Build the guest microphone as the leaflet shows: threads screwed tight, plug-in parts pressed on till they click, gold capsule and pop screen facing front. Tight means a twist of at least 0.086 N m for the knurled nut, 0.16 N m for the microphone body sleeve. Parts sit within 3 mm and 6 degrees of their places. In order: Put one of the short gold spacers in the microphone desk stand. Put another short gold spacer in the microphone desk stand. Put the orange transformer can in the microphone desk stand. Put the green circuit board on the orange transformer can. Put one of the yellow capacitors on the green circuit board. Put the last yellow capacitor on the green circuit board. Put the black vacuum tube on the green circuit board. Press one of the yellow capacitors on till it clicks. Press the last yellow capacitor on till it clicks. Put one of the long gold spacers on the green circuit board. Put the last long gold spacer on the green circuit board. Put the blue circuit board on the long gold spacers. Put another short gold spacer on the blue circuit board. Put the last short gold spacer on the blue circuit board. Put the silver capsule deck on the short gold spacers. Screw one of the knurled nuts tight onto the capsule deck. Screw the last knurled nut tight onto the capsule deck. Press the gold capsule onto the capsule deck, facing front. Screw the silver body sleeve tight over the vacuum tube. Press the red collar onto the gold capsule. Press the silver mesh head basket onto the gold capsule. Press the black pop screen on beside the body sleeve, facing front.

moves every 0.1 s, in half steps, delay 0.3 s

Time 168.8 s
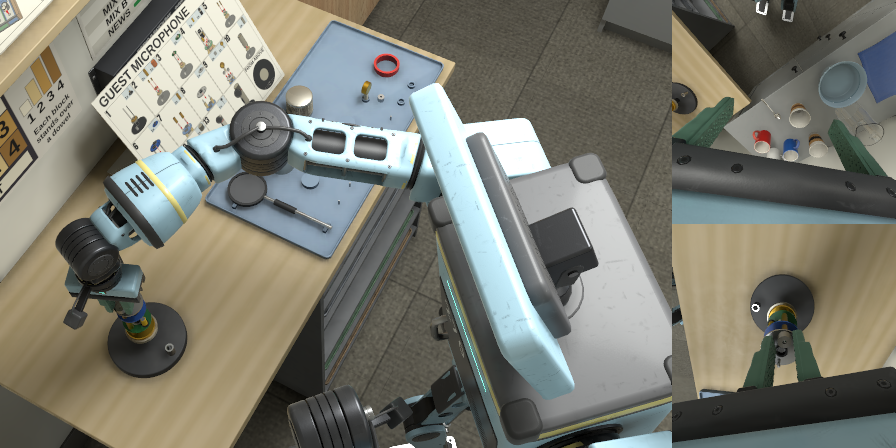C561 R407821386500600500401500489021e468758433 L497757305500600500526500403110e527738245

R500500500500394500500
R500502500501394498500
R497502501501394498500e499502497
R498498499500394500500
R501498498500394500500
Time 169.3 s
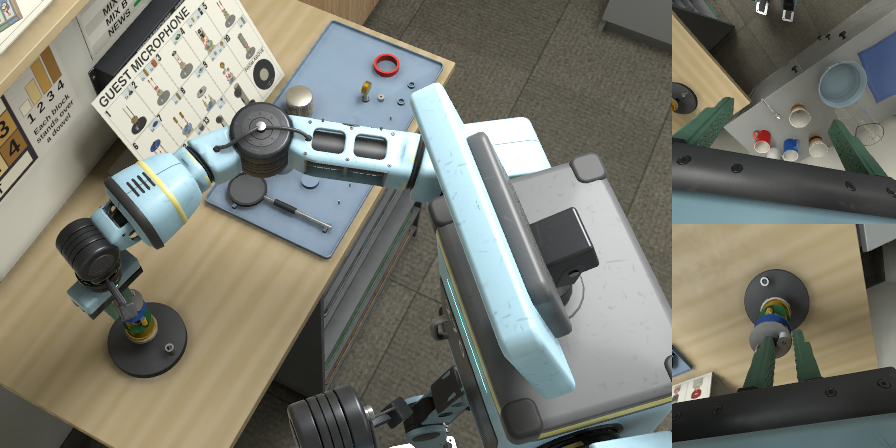C561 R407821386500600500455500411021e468760434 L497757305500600500526500403110e527738245

R501500498501392498500
R500502500503394499500e499502496
R500500500500394500500
R500500500500394500500
R500500500501394498500e499500497
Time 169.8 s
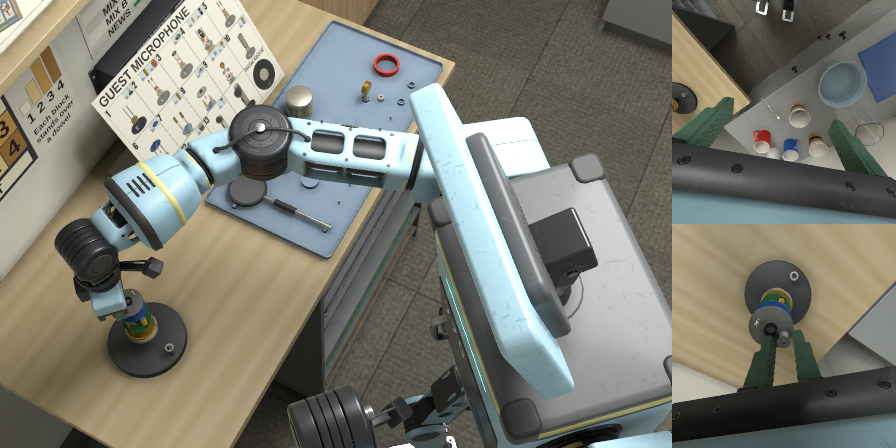C561 R406821386500600500551500414021e468760433 L497757305500600500526500403110e527738245

R501500498501394498500
R501500498500394500500
R500500500500394500500
R500500500501396498500e501500498
R500500500501394498500
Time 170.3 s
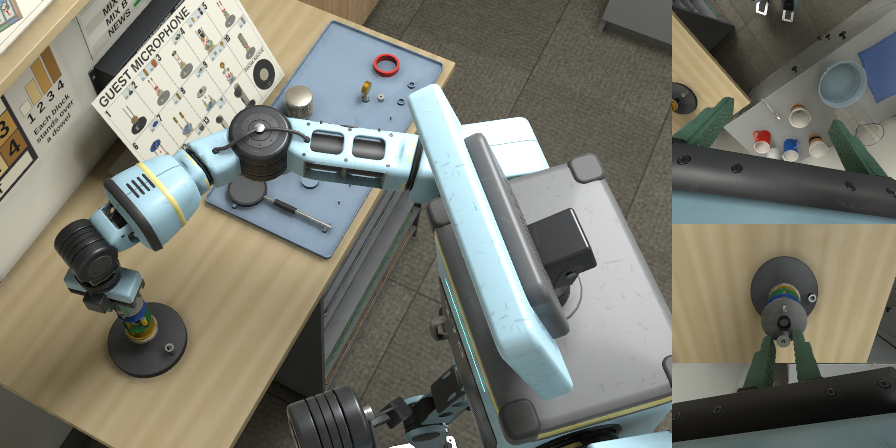C561 R407820386500600500600500496021e468761434 L497757305500600500526500403110e527738245

R501500498500394500500
R502502501500394500500e502500501
R502500501500394500500
R500498500500394500500
R502504501501400498500
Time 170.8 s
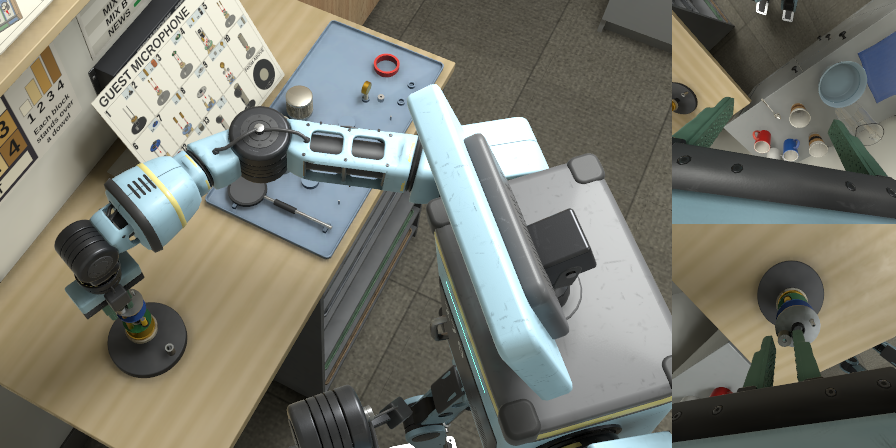C561 R407821386500600500558500581021e468762434 L497757305500600500526500403110e527738245

R500500500501438498500
R497498501500478500500
R500500500
R500500500500500500479
hold
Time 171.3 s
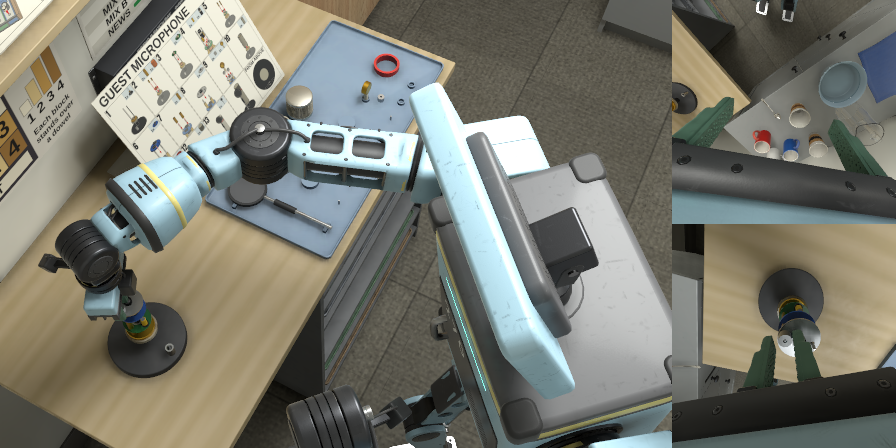C561 R407820386500600500494500600021e468763434 L496757305500600500526500403110e527738245

hold
hold
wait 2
R499500497499544502500e499492502
R499500497499588502500
R499500497499606502500
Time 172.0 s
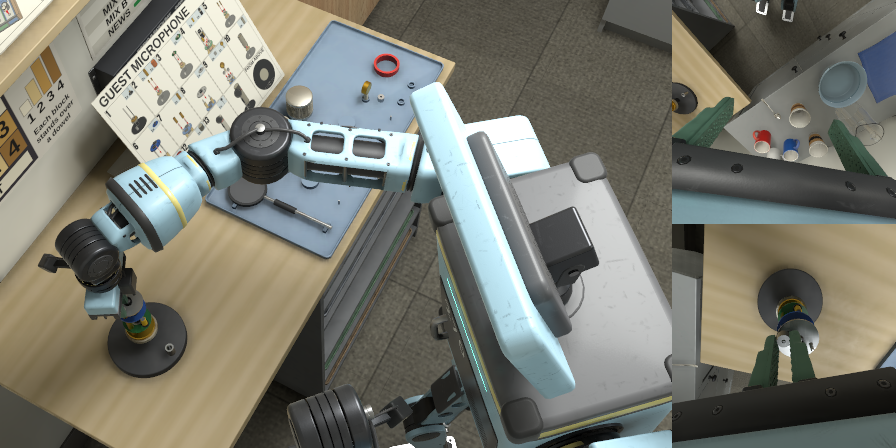C561 R407820386500600500494500600014e468763434 L497757305500600500526500403110e527738245

R499500497499608502500e501496498
R499500497499608502500
R499500497499606502500
R498500499499606502500e498496499
R498500499499606502500
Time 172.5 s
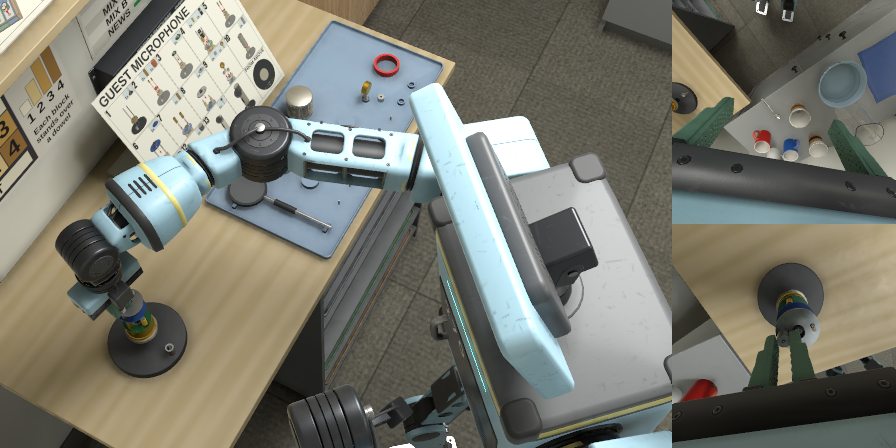C561 R407820386500600500576500565014e468762434 L497757305500600500526500403110e527738245

R498500499499606502500
R498500499499606502500e500494500
R500500500499606502500
R499500502499606502500
R499500502499606502500e502496501
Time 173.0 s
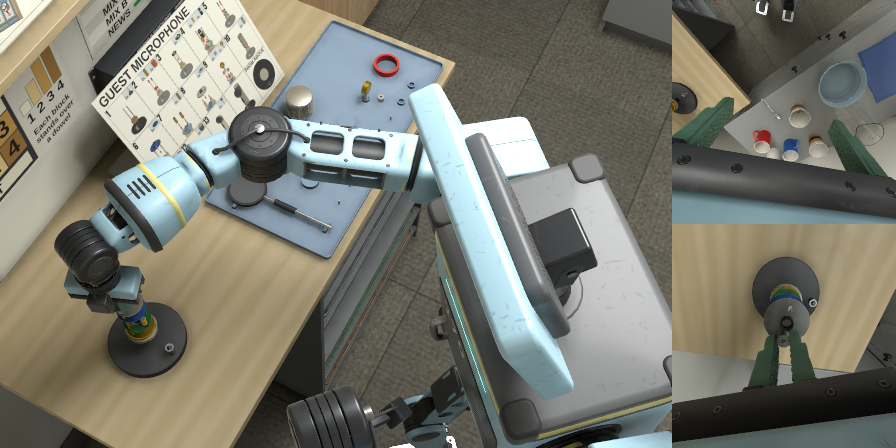C561 R406821386500600501596500472014e468761433 L496757305500600500526500403110e527738245

R500500500499606502500
R502500501499606502500
R502500501500606500500e500494500
R502500501500606500500
R502500501500606500500
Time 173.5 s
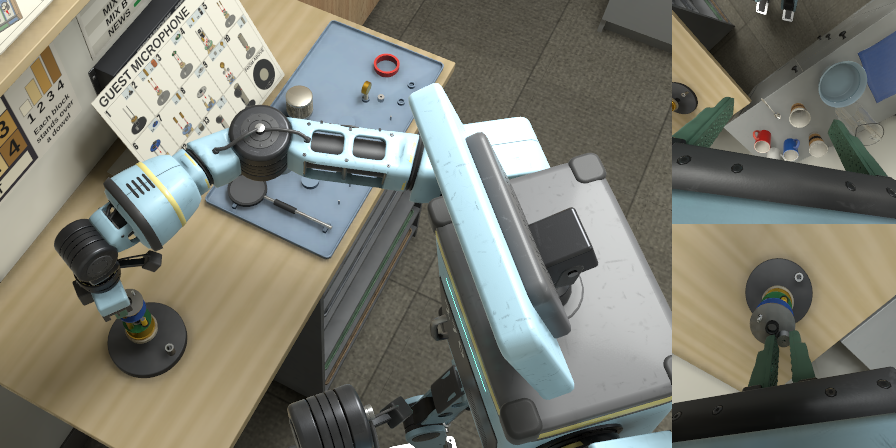C561 R406821386499600500529500404014e468760433 L497757305500600500526500403110e527738245

R502500501500606500500e502494501
R503500499499606502500
R503500499499606502500
R503500499500606500500e502494501
R503500499498606499500
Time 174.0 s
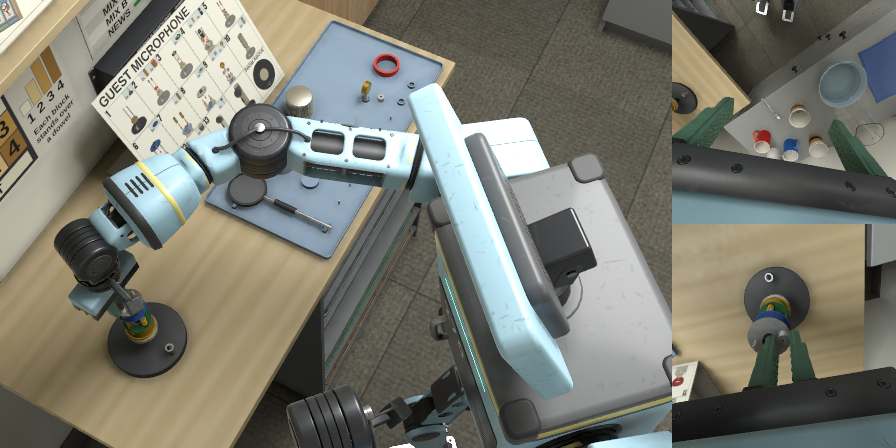C561 R406821387500600501436500423014e468759433 L496757305500600500526500403110e527738245

R503500497499608502500
R503500497499606502500e503492499
R503498497499598502500
R503498497500562500500
hold
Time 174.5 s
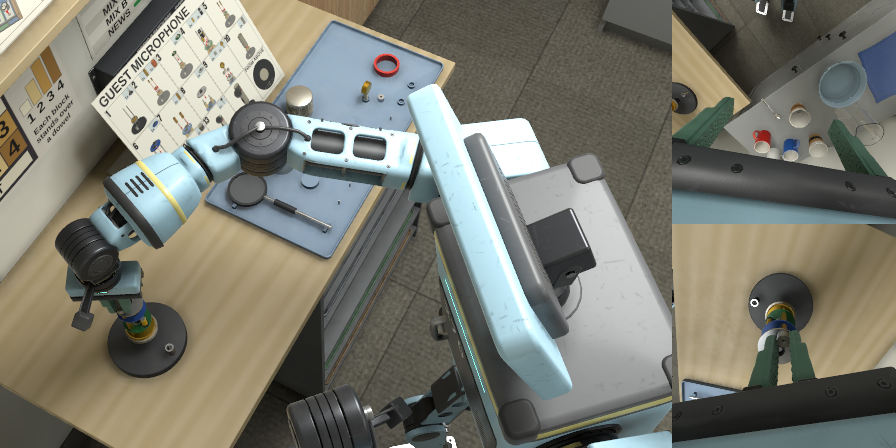C561 R407821387500600501401500513014e468757433 L496757305500600500526500403110e527738245

hold
hold
R501498496498500499510
R501498496498500499507
R501500498500498500500
hold
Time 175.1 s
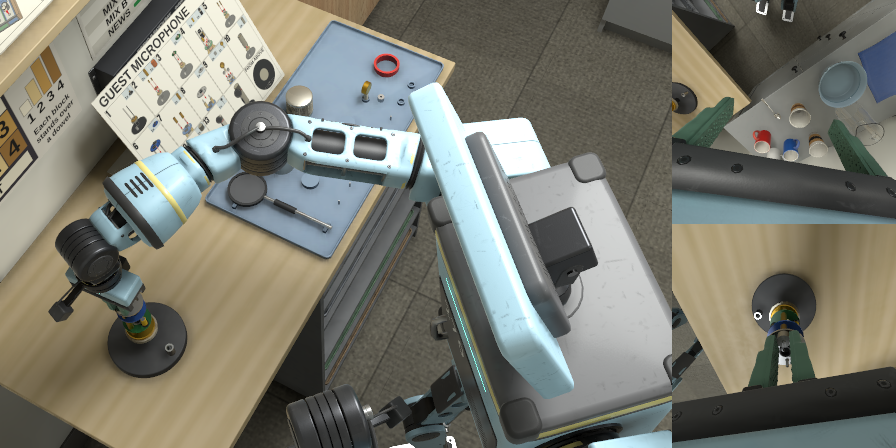C561 R407821387500600501408500539014e468757433 L496757305500600500526500403110e527738245

R499500502500476500500
R499498502500434500500
R499500502500404500500e499502502
R498500499501396498500
R498498499501394498500
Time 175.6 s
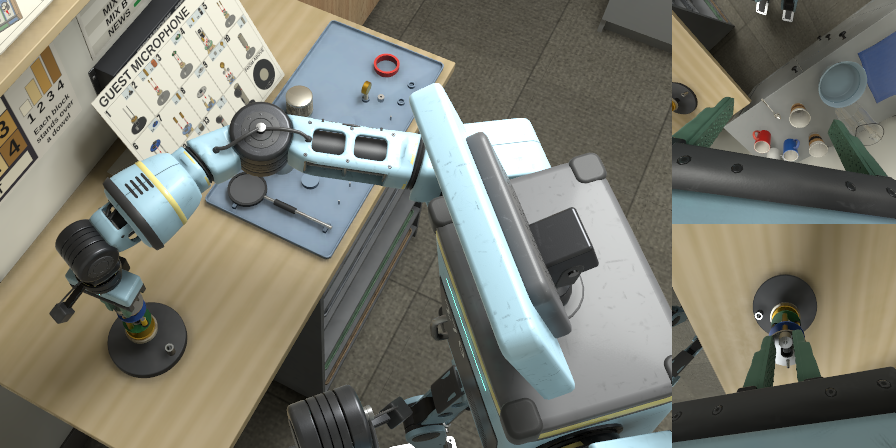C561 R407820386500600500404500526021e468758433 L496757305500600500526500403110e527738245

R500500500501392498500
R499500502500394500500e499500504
R500500500500394500500
R500500500501394498500
R500502500501394498500
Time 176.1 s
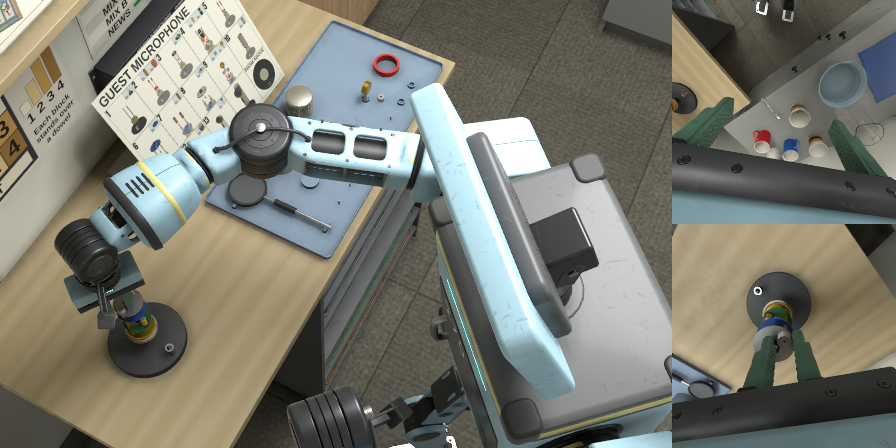C561 R407820386500600501424500434021e468759433 L496757305500600500526500403110e527738245

R498500499501394498500e501500498
R498500499501394498500
R501498498500394500500
R500500500500394500500
R500500500501394498500e501500498
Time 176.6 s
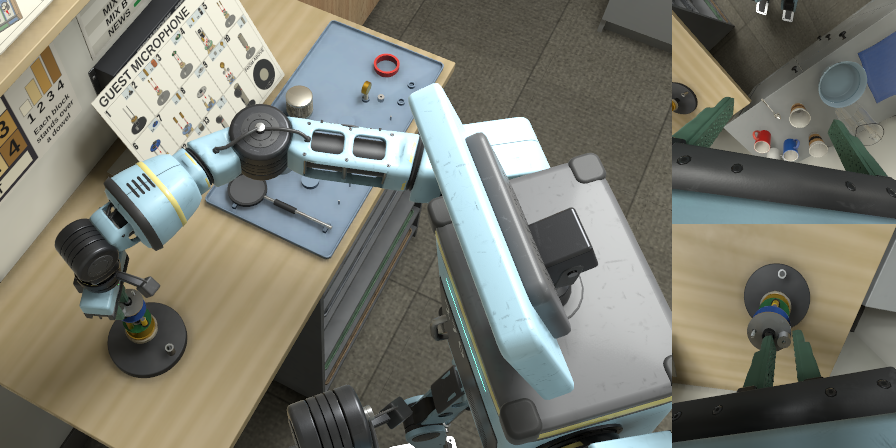C561 R406820386500600500514500401021e468760433 L496757305500600500526500403110e527738245

R501502498501394498500
R501500498500394500500
R500502500501396498500e500502500
R500500500501396498500
R501498498500394500500
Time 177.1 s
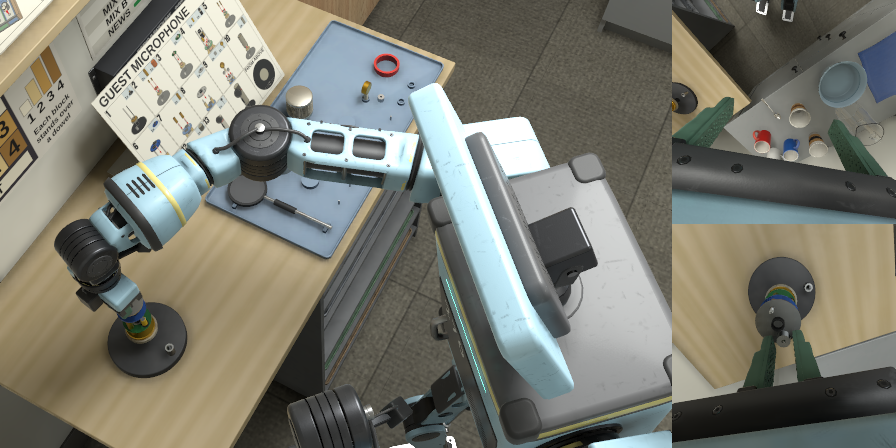C561 R406820386500600500591500458021e468761434 L497757305500600500526500403110e527738245

R500500500500394500500e502500501
R502502501501394498500
R500500500501394498500
R500502500501394498500
R500498500500394500500e499498504
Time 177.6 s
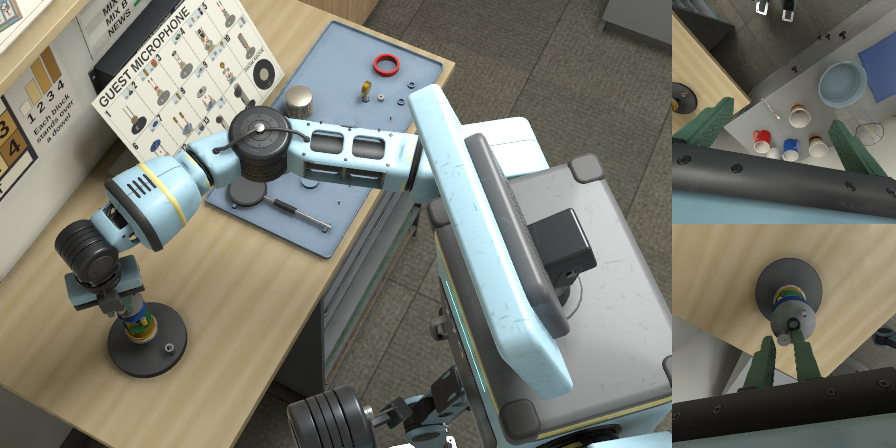C561 R406820386500600500585500553021e468761433 L497757305500600500526500403110e527738245

R502500501500394500500
R502500501500418500500
R500500500500460500500
hold
hold
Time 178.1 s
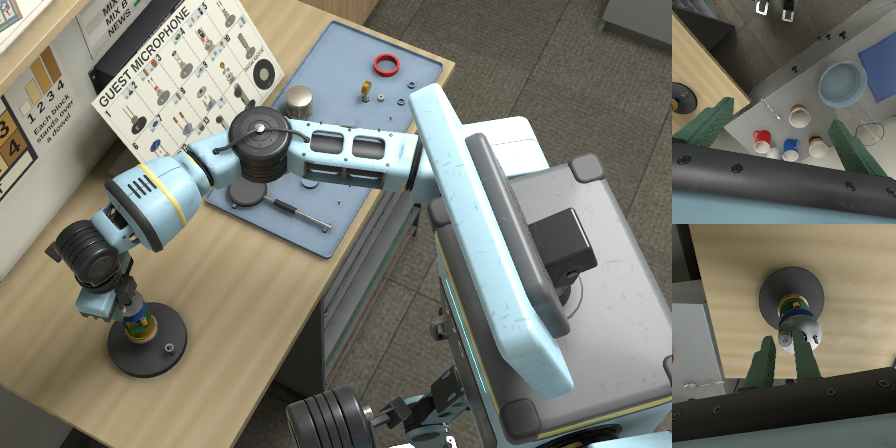C561 R407821386500600501504499600021e468762434 L497757305500600500526500403110e527738245

R500500500500500500479
hold
hold
hold
hold
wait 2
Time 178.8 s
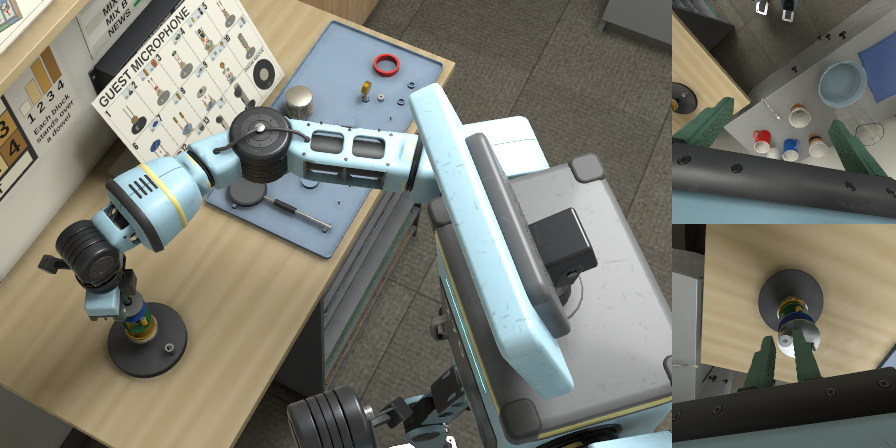C561 R407820386500600501494499600021e468763434 L497757305500600500526500403110e527738245

hold
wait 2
R501500498498544499500
R499500496498588499500e501494498
R499500496499606502500
R499500497499606502500
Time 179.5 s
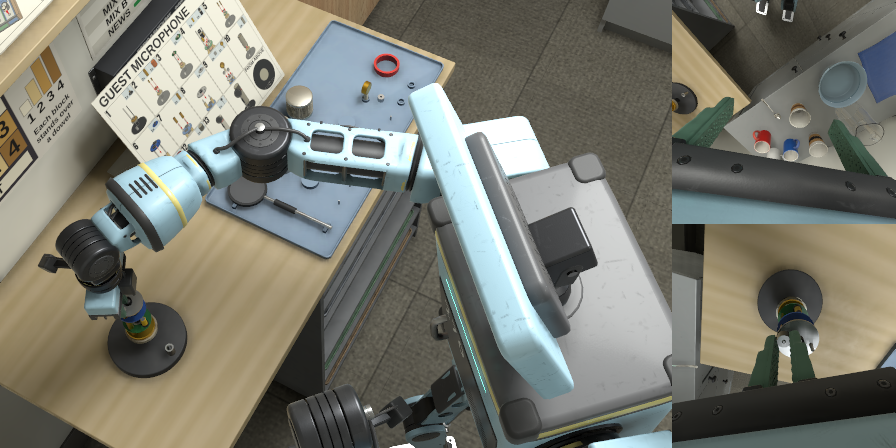C561 R407820386500600500507500600014e468763434 L497757305500600500526500403110e527738245

R499500497499606502500
R499500497499608502500e501494496
R499498497499608502500
R499498497499606502500
R498498499499606502500e500496500
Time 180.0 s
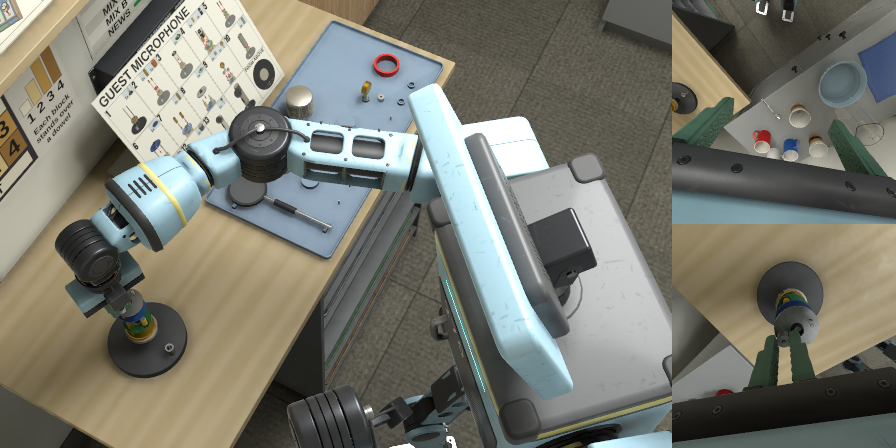C561 R407821386500600501587500549014e468762434 L497757305500600500526500403110e527738245

R498498499499604502500
R498498499499606502500
R500498500499606502500e501494503
R500498500499606502500
R500498500499606502500
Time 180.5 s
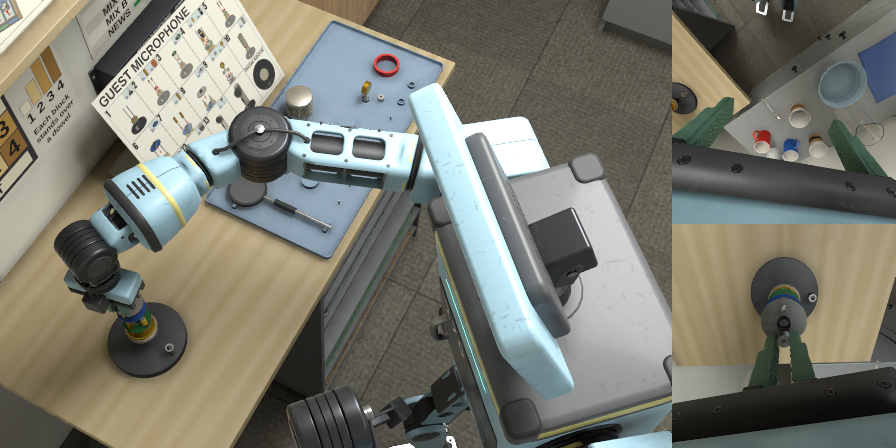C561 R406821386500600501589500454014e468761433 L497757305500600500526500403110e527738245

R500498500499606502500e502492501
R500498500499606502500
R502498501499606502500
R502498501500606500500
R502498501500606500500e501492498
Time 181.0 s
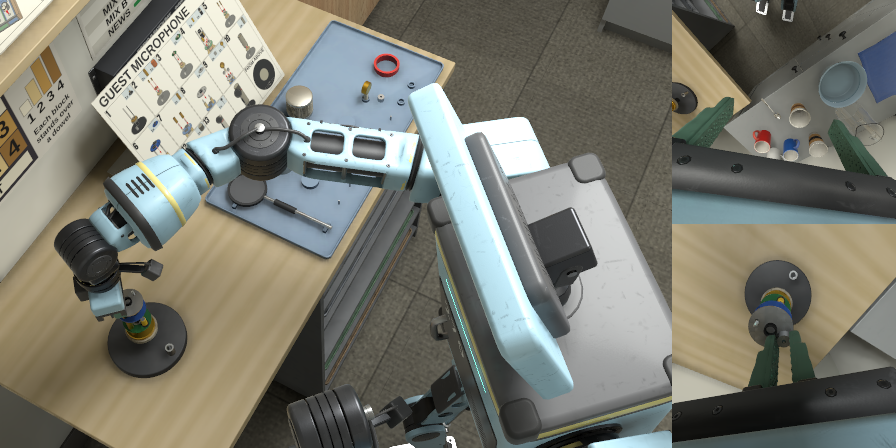C561 R406821386500600500510500400014e468760433 L497757305500600500526500403110e527738245

R502498501500604500500
R503498499499604502500
R503498499499606502500e499492502
R503498499499606502500
R503498499499606502500
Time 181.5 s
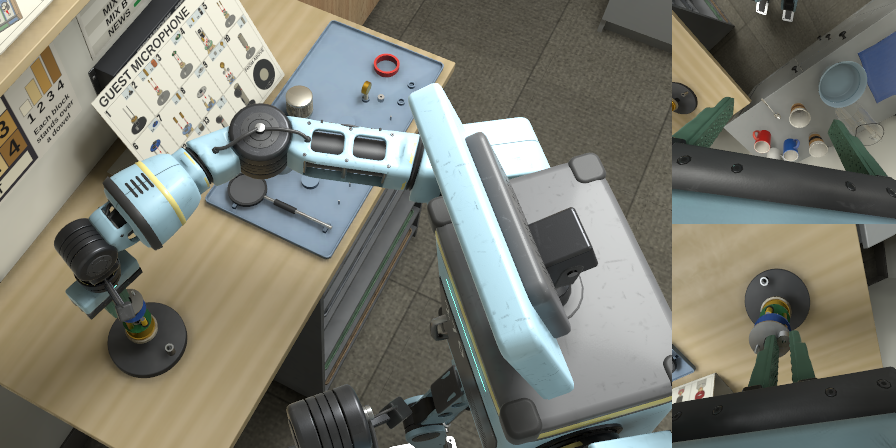C561 R406821386500600500422500437014e468759433 L496757305500600500526500403110e527738245

R503498499499606502500e501492498
R501498498500598500500
R501498498500562500500
hold
hold
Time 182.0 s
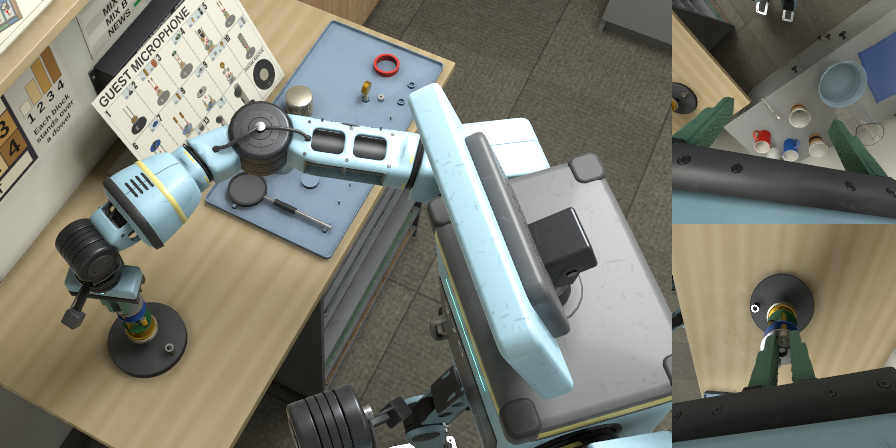C561 R407821387500600501404500529014e468757433 L497757305500600500526500403110e527738245

R501498498499500502500
hold
hold
R501498498500500500510
R501498498498500499507
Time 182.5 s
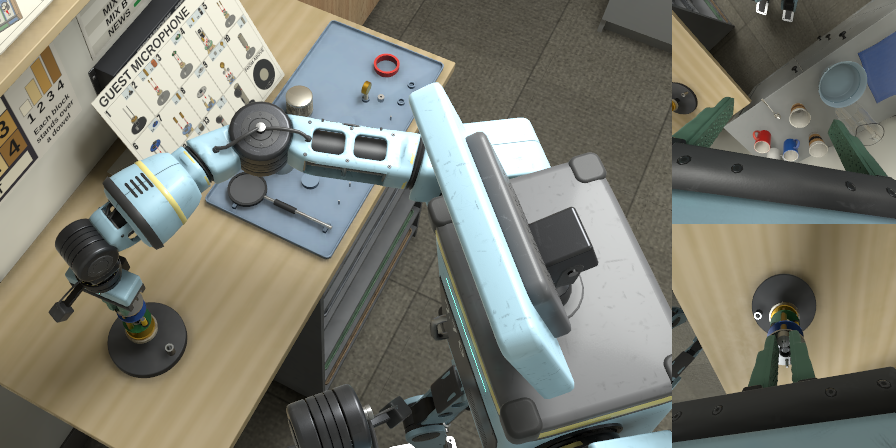C561 R407821387500600501408500539014e468757433 L496757305500600500526500403110e527738245

R500500500500492500500
R499500502500456500500
R500500500500416500500
R499500502500396500500e499500502
R499500502501394498500
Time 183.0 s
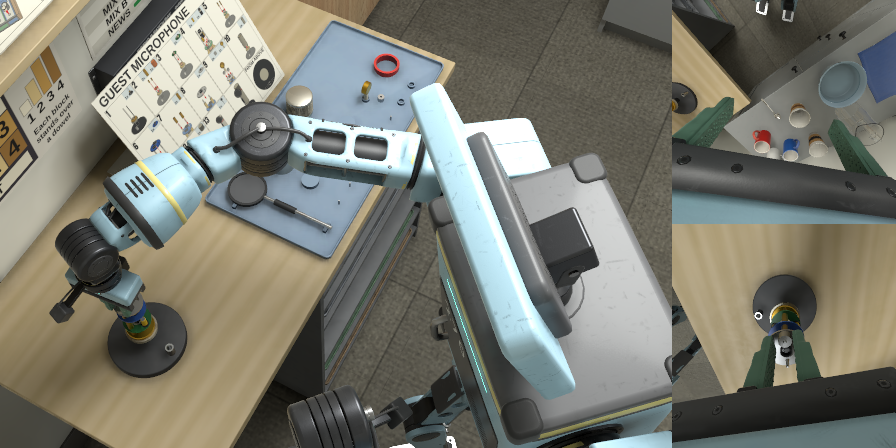C561 R407820386500600500403500526021e468758433 L497757305500600500526500403110e527738245

R500498500501394498500
R500500500501394498500
R498500499500394500500e499500502
R498500499500394500500
R500500500501394498500
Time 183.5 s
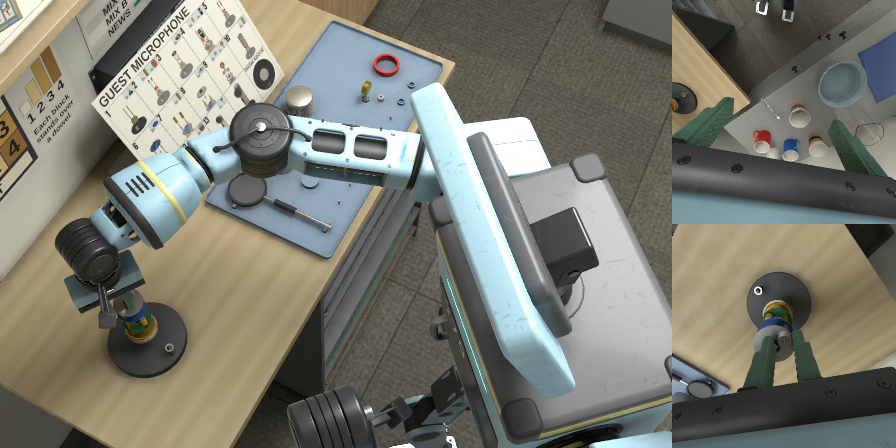C561 R407820386500600500425500434021e468759433 L497757305500600500526500403110e527738245

R500500500501394498500
R500500500500396500500e500500500
R500500500500396500500
R500498500501394498500
R500502500501392498500
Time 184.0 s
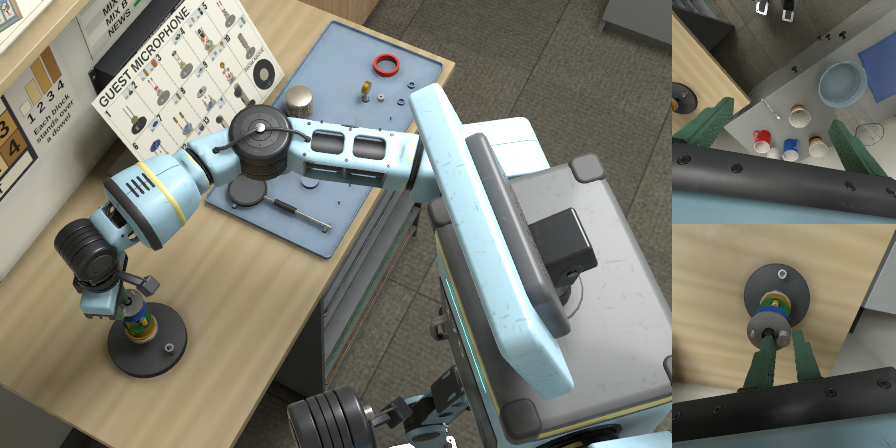C561 R406820386500600500514500401021e468760433 L497757305500600500526500403110e527738245

R499500497500394500500e498500499
R501500498500396500500
R501500498501394498500
R500500500501394498500e501500498
R500500500500394500500
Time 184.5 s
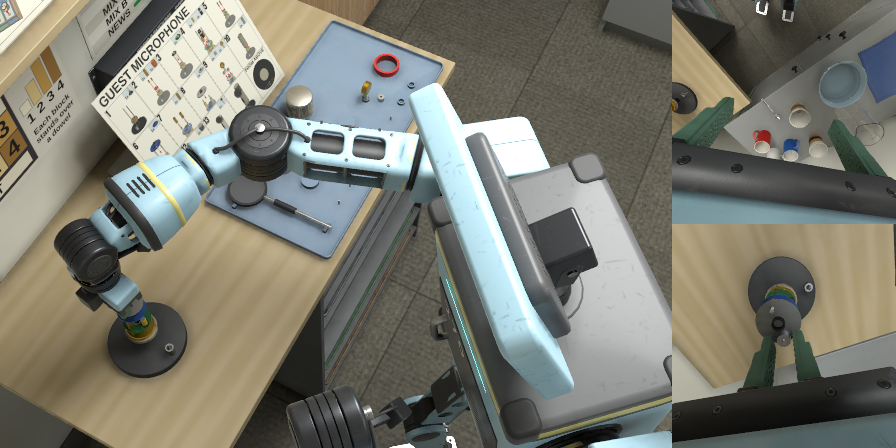C561 R406820386500600500591500458021e468761433 L496757305500600500526500403110e527738245

R500500500500392500500
R502500501501394498500
R502500501501394498500e500498500
R500500500500394500500
R500500500500394500500
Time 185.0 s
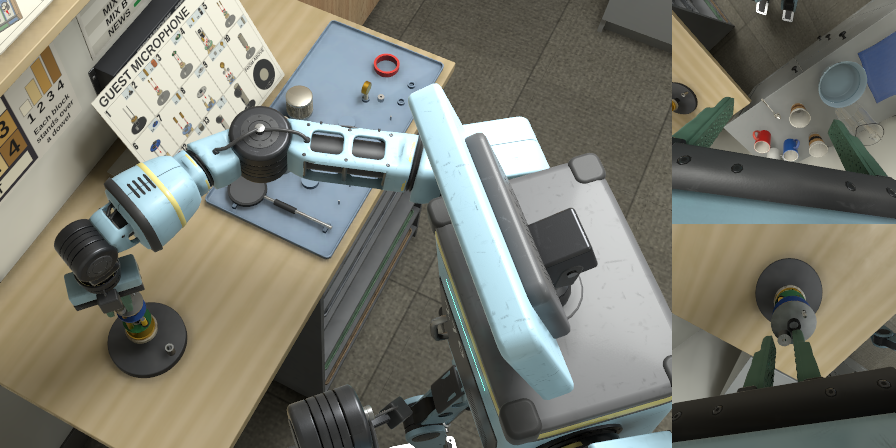C561 R407820386500600500584500554021e468762433 L497757305500600500526500403110e527738245

R502500501500394500500
R500500500500402500500e502498501
R500500500501438498500
hold
hold
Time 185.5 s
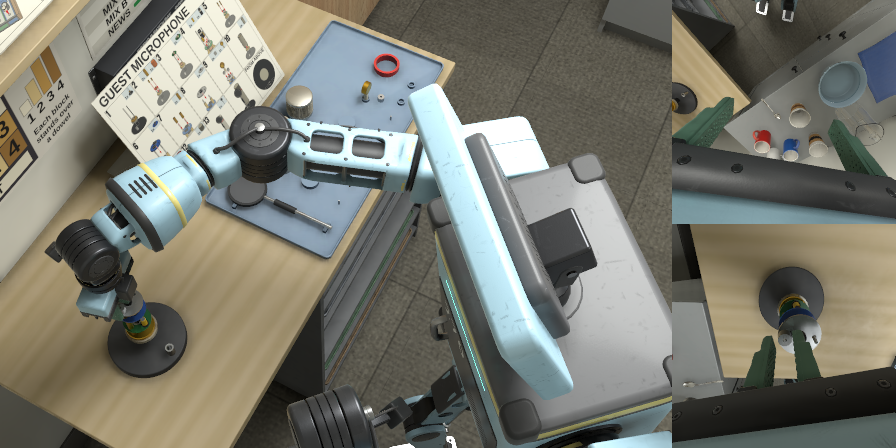C561 R407820386500600500503500600021e468762434 L497757305500600500526500403110e527738245

R500500500500500500479
hold
hold
hold
hold
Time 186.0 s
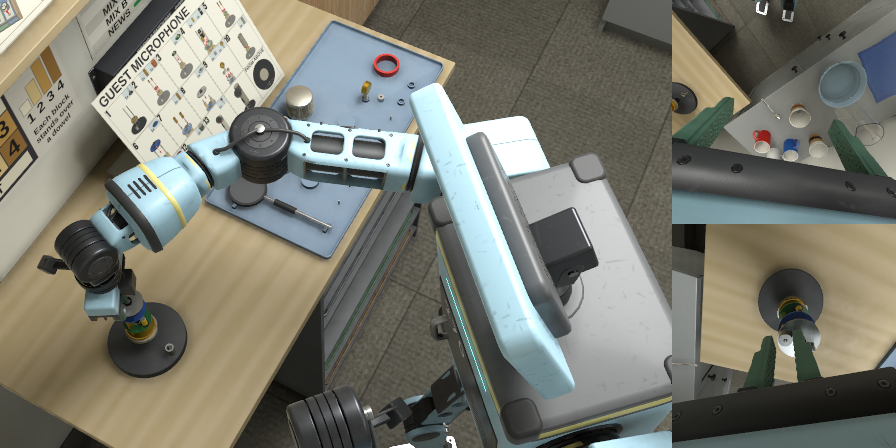C561 R407820386500600501493499600014e468762433 L496757305500600500526500403110e527738245

hold
R499500497499542502500
R499500496499584502500
R499500497499600502500
R499500497499600502500e500494500
R499500497499602502500
R499500497499600502500
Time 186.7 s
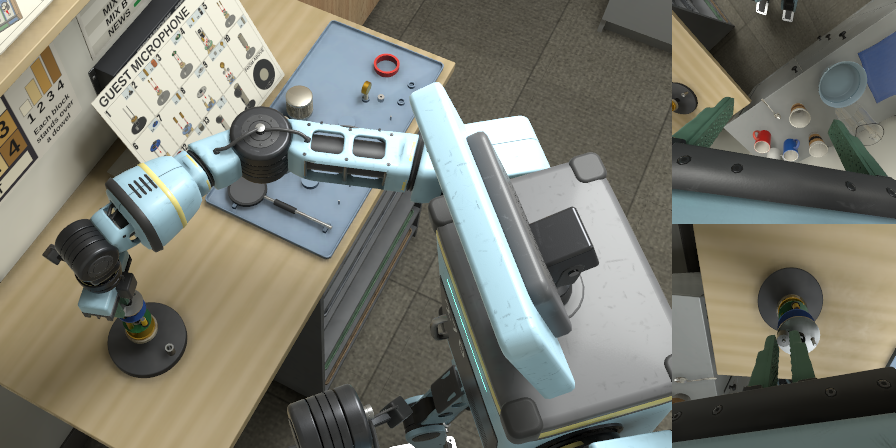C561 R407820386500600501532499595014e468762433 L497757305500600500526500403110e527738245

R499500497499600502500e500496500
R499500497499600502500
R498500499499600502500
R498500499499600502500e501496503
R498500499499600502500
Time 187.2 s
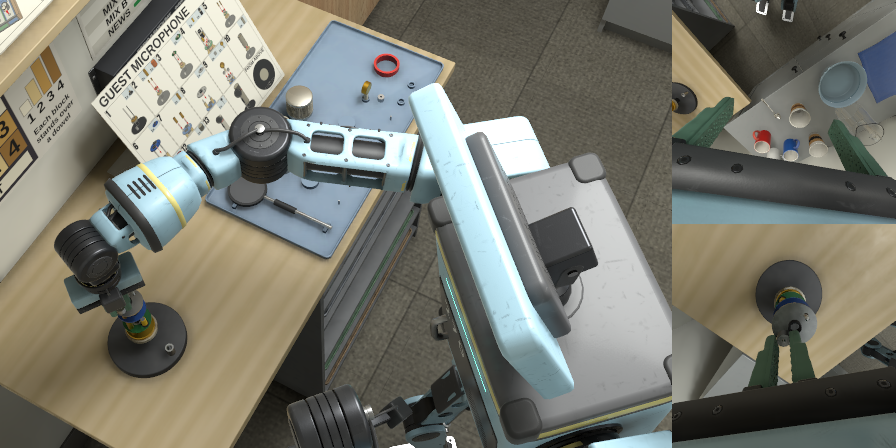C561 R407820386500600501595499530014e468761433 L497757305500600500526500403110e527738245

R500500500499600502500
R500500500499600502500e501494503
R500500500499600502500
R500500500499600502500
R500498500499598502500
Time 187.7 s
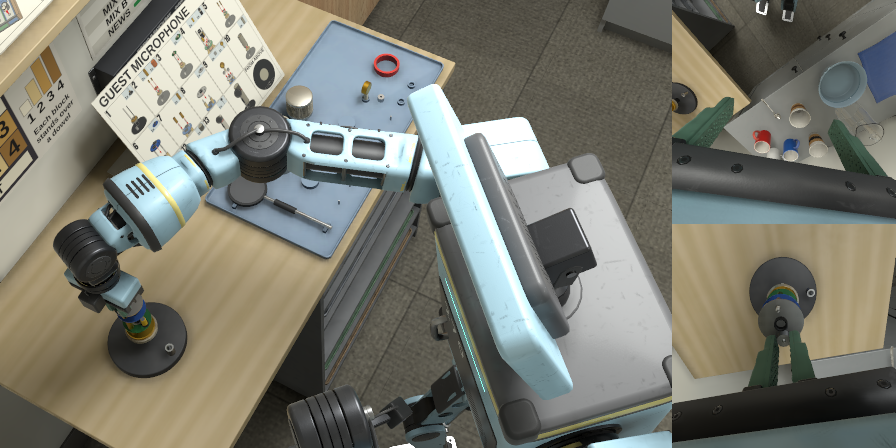C561 R406820386500600500580500440014e468761433 L496757305500600500526500403110e527738245

R502498501500582500500e501492498
R502498501500564500500
R502498501500556500500
R502498501500552500500
R502498501500540500500
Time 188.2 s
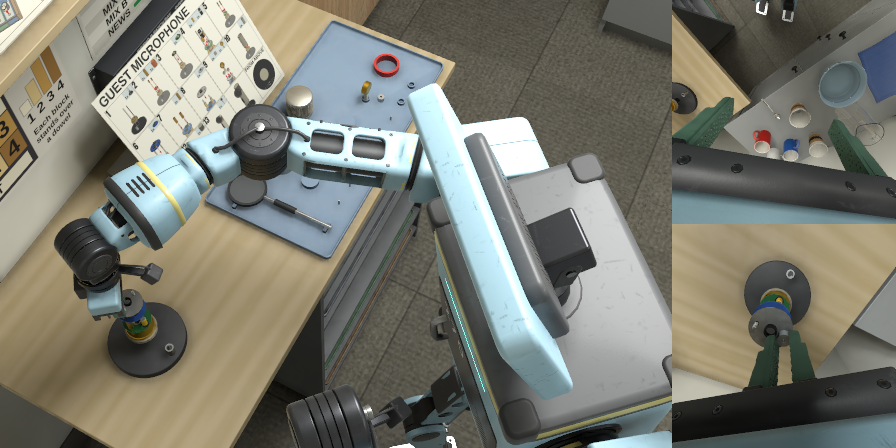C561 R406820386500600500509500400014e468759433 L496757305500600500526500403110e527738245

R502498501500526500500
R502498501500520500500
R503498499500520500500
R503498499500520500500
R500500500500498500500
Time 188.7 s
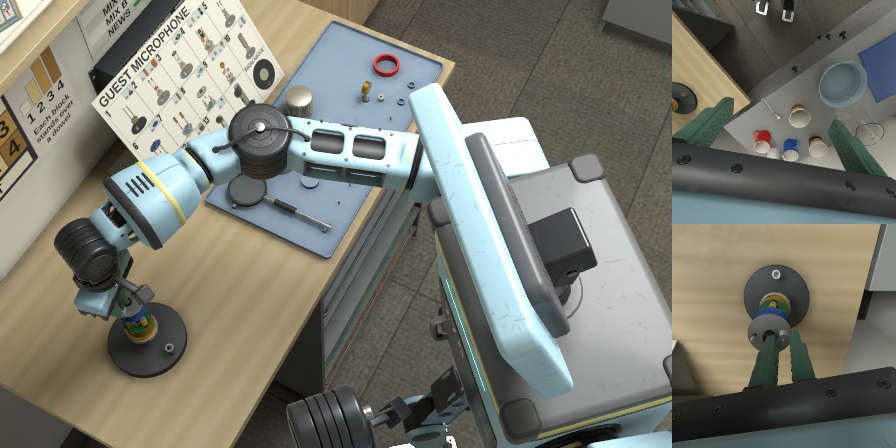C561 R406820386500600500472500404014e468760434 L496757305500600500526500403110e527738245

hold
hold
hold
hold
R500500500500530500500
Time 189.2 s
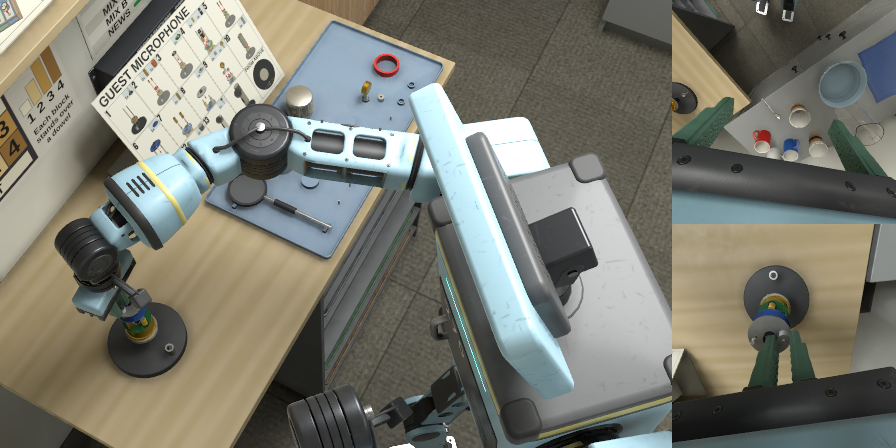C561 R406820386500600500468500405014e468760433 L497757305500600500526500403110e527738245

R500500500500562500500
R500500500500574500500
R500500500499570502500e500492500
R500500500499544502500
R500500500500516500500
hold
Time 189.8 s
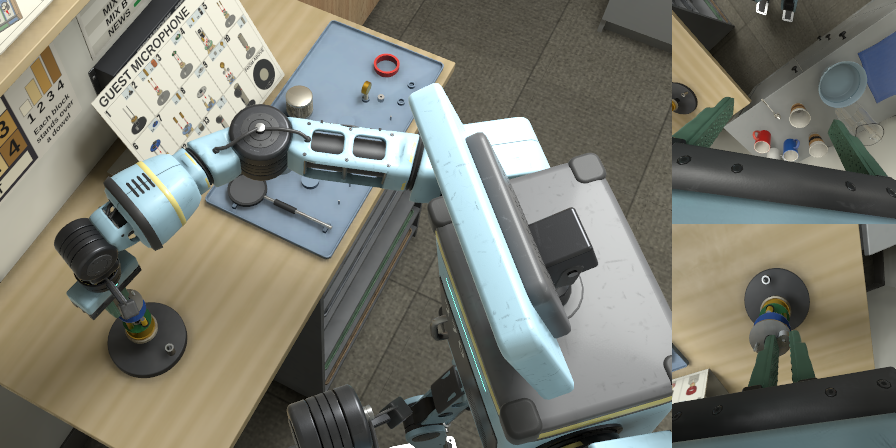C561 R406820386500600500432500427014e468760433 L497757305500600500526500403110e527738245

hold
R500500500500500500510
R500500500500500500508
hold
hold
